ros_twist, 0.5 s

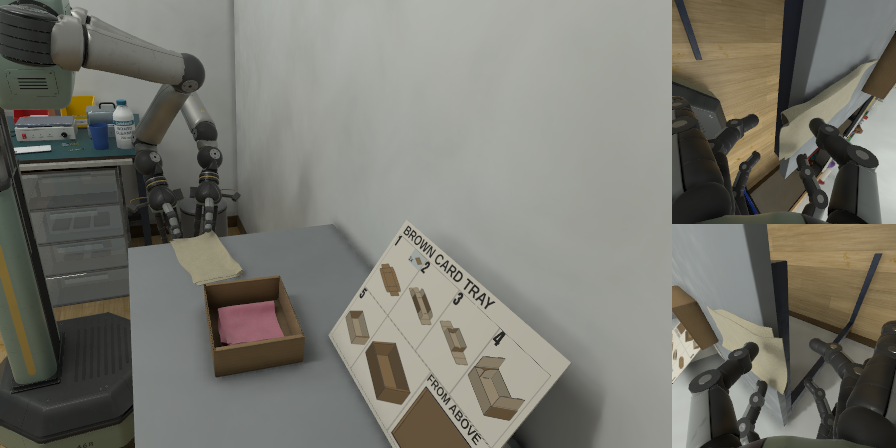R 331 -212 3, 19 -67 -72, 0 73 -68, 59, tips 0 -39 145, 23 102 129, 0 37 147, -23 99 133. L 418 -213 6, -19 -67 -71, 0 -73 69, 59, tips 0 39 145, 23 -101 130, 0 -37 147, -23 -102 130. Base. Camera 226 -1454 670, 39 80 -45, 91 -40 8

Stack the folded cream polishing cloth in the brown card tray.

right_twist: {linear: {x: 0.002, y: -0.058, z: 0.005}, angular: {x: 0.00, y: 0.00, z: 0.00}}
right_gripper: {position: 0.056}
right_thumb: {thumb_x: 0.000, thumb_y: -0.002, thumb_z: 0.000}
right_index: {index_x: 0.000, index_y: 0.000, index_z: 0.000}
right_middle: {middle_x: 0.000, middle_y: 0.002, middle_z: 0.000}
right_ring: {ring_x: 0.000, ring_y: 0.000, ring_z: 0.000}
left_twist: {linear: {x: -0.001, y: -0.057, z: -0.002}, angular: {x: 0.00, y: 0.00, z: 0.00}}
left_gripper: {position: 0.056}
left_thumb: {thumb_x: 0.000, thumb_y: 0.002, thumb_z: 0.000}
left_index: {index_x: 0.000, index_y: 0.000, index_z: 0.000}
left_middle: {middle_x: 0.000, middle_y: -0.002, middle_z: 0.000}
left_ring: {ring_x: 0.000, ring_y: 0.000, ring_z: 0.000}
cmd_vel: {linear: {x: 0.000, y: 0.000}, angular: {z: 0.000}}
